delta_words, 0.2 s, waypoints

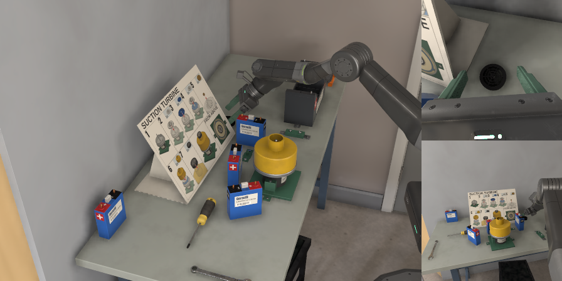R 43 1086 1738, -70 71 -1, -2 0 100, 91. Camera 1129, -2 57 82, 100 3 0

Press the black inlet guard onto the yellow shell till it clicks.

R down 2
